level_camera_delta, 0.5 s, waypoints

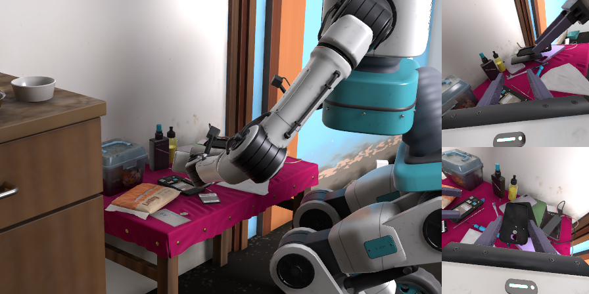R 55 626 1898, -77 58 26, 32 0 95, 68. L -40 632 1753, -5 25 97, 99 17 0, 60. Base. Camera 706, 1 32 95, 100 -2 0

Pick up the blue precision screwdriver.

R500500500500500500490 L509500490462550500500
